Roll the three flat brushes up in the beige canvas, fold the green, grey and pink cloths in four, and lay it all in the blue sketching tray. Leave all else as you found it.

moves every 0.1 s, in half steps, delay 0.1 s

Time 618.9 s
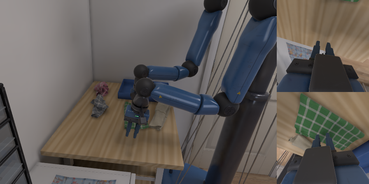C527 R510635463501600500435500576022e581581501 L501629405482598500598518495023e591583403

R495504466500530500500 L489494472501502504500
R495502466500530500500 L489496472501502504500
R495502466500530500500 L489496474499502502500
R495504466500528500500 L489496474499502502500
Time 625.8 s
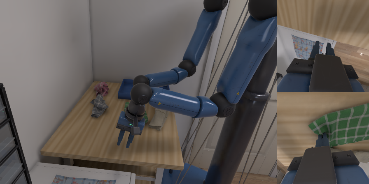C527 R510642447500600502494498600003e575578493 L494626389476597500597524491026e586582401

R499474521494502500500
R497474521494500502500
R498476523494500500500
R498478525494502500500
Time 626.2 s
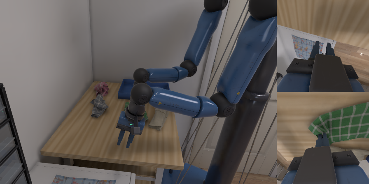C527 R510636452500600497495503600003e577579496 L494626389476597500597524491026e586582401

R499480527494502500500
R499482527494502500500
R499484527494502500500
R499488527492500500500
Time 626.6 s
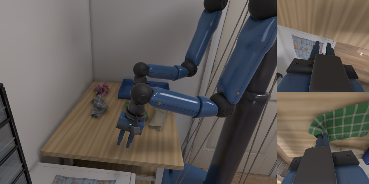C527 R509631457500600491496509600003e579580500 L494626389476597500597524491026e586582401

R497490530492500500500
R496492532492502500500
R498492532492502500500
R498492533492502500500
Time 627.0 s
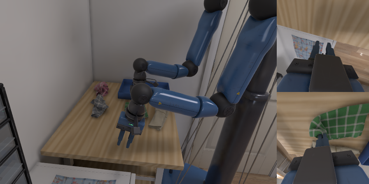C527 R508629464500599485497515599003e581581503 L494626389476597500597524491026e586582401

R498492533490500501500
R498496533490500501500
R498498532492502500500
R497500530492502500500
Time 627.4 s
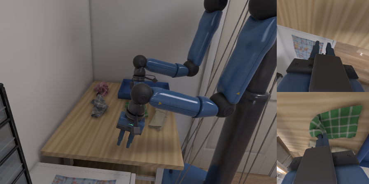C527 R508627471500598478497522597003e584582506 L494626389476597500597524491026e586582401

R497504530492500500500
R499508529492502500500
R499512529492502500500
R501514527492500500500
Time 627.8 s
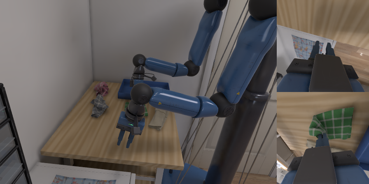C527 R507628478500596472498528596003e586582508 L494626389476597500597524491026e586582401

R501516527494500500500
R499516527494502500500
R498514525494502500500
R500516523494502500500
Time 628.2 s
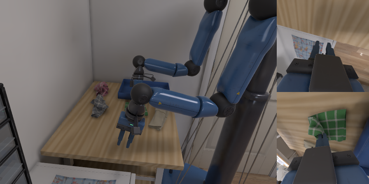C527 R507631484500594466499534594003e587582510 L494626389476597500597524491026e586582401

R500518523494502500500
R500518523494502500500
R499518521496502499500
R498514515
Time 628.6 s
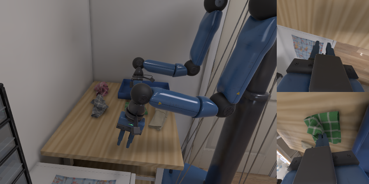C527 R507635489500592461501539592003e587582511 L494626389476597500597524491026e586582401

R499510511498500499500
hold
R501500502498500501500
hold
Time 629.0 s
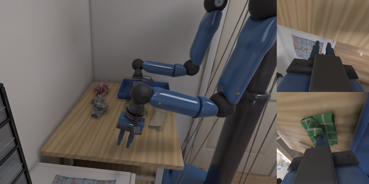C527 R507638492500591460501540591003e586582512 L494626389476597500597524491026e586582401

hold
R501506504
R500512508
R499514511
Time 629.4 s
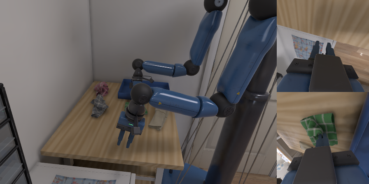C527 R507638492500591459501541591003e587582512 L494626389476597500597524491026e586582401

R499516513
R501514510
R502510508
hold
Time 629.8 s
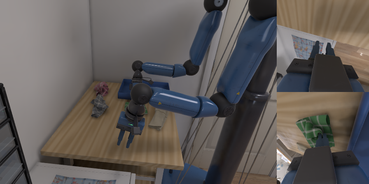C527 R507642494500591459501541591003e586582512 L494626389476597500597524491026e586582401

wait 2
R500500500
hold
R500498500500500500510
R500498500500500500506
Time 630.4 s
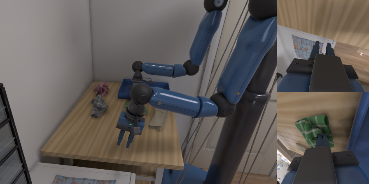C527 R507642495500591459501541591003e586582512 L494626389476597500597524491026e586582401

R500496500500500500512
R500494500
R500494500500500500517
hold
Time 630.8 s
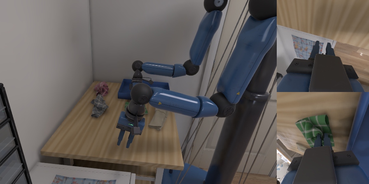C527 R507641495500591459501541591019e586582512 L494626389476597500597524491026e586582401

hold
hold
R501494502
R502488506
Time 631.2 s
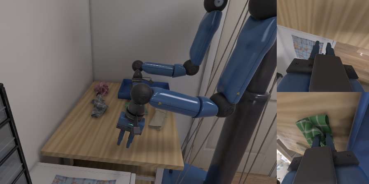C527 R507641495500591459501541591022e586582512 L494626389476597500597524491026e586582401

R501482510
R501478510
R500472508504500499500
R500466506508500500500
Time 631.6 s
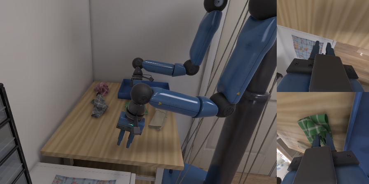C527 R507637497500591460501540591022e586582512 L494626389476597500597524491026e586582401

R501466504513500501500
R501470502515500500500
R501480502510500499500
R500490500
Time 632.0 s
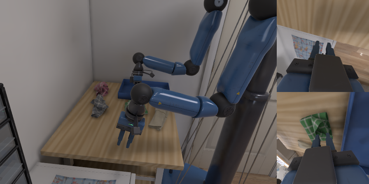C527 R507630498500595468501532595022e586582512 L494626389476597500597524491026e586582401

hold
hold
hold
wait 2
R494500500502494501500
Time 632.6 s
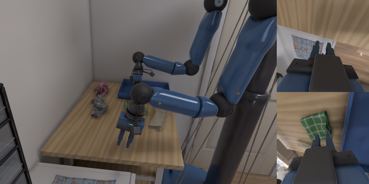C527 R507629498500595469501531595022e586582512 L494626389476597500597524491026e586582401

R487502497505486503500
R482502494507480504500
R477500492508476506500
R473500491508474506500
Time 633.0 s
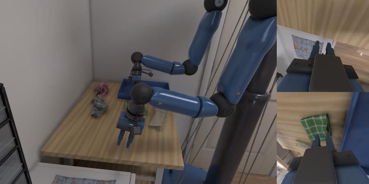C527 R504630497501596472492528596022e583582511 L494626389476597500597524491026e586582401

R471502491510472506500
R467502492510468508500
R466502490510466508503
R466502488512466507500
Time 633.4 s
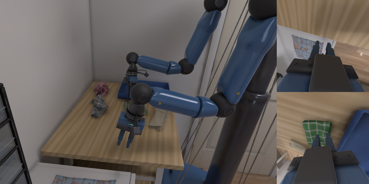C527 R498630495501598479470520593022e576580510 L494626389476597500597524491026e586582401

R464502489513466509500
R462502489511466510500
R464502491510468508500
R464500491510470508500
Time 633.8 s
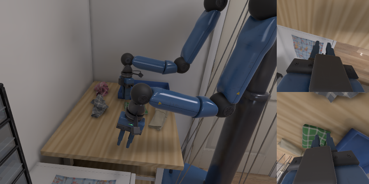C527 R490631493500599488445510583025e569578508 L494626389476597500597524491026e586582401

R466502490510470506500
R468506490507470504500
R468508488504470501500
R466512488504470499500
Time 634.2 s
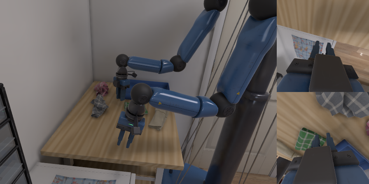C527 R482632490497600494427502568025e563575505 L494626389476597500597524491026e586582401

R463516487504470499500
R465520486504470499500
R466520488504470499500
R470518489504474499500
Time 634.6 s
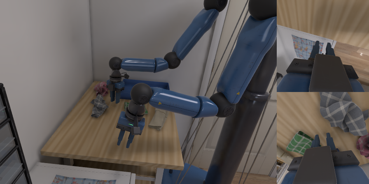C527 R474636487500600497413501549025e553570503 L494626389476597500597524491026e586582401

R475516490504478499500
R481512492502484501500
R488506495501490502500
R496502499
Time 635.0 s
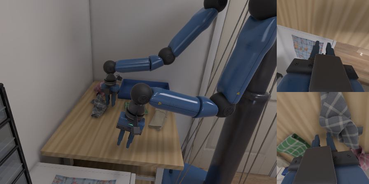C527 R469639485501600500406501534025e545564500 L494626389476597500597524491026e586582401

R498500501
R500500500500500500500
hold
hold
R500506500
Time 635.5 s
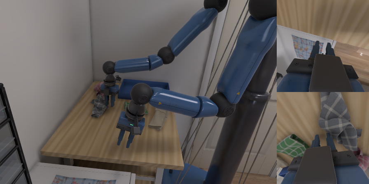C527 R468640485500600500405500532025e544563500 L494626389476597500597524491026e586582401

R500514500
R498518501
R498518501
R501516502
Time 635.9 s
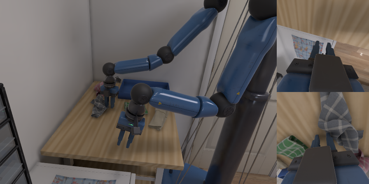C527 R468642485500600500405500532025e543562500 L494626389476597500597524491026e586582401

R502512501
R500506500
hold
R506504498
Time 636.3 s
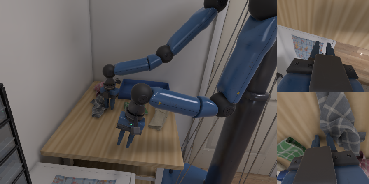C527 R468645485500600500405500532025e542561500 L494626389476597500597524491026e586582401

R512504497
R521504492
R529504490
R533504491
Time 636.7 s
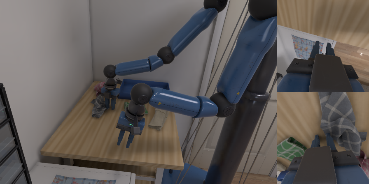C527 R469645484500600500405500532026e545564500 L494627389476597500597524491026e586582401

R531502492
R525502491
R517502493
R510492497
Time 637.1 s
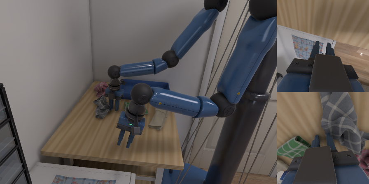C527 R475645483500600500405500532026e551568500 L494626389476597500597524491026e586582401

R502480501
R490478503
R483484507
R479490508
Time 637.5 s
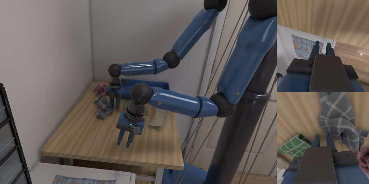C527 R475642483500600500405500532025e552569500 L494626389476597500597524491026e586582401

R479492508
hold
R496498501
hold
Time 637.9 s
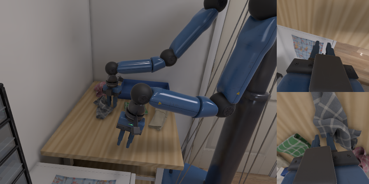C527 R471640484500600500405500532025e548566500 L494626389476597500597524491026e586582401

hold
R501506502501496502500
R500510506501490504500
R500514506501490504500
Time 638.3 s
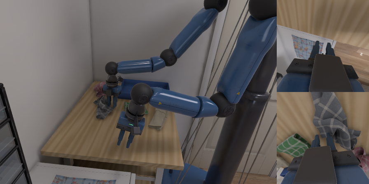C527 R471641484500600500405500531025e548566500 L494626389476597500597524491026e586582401

R499514504501492504500
R501512504
R501510502
R500508500
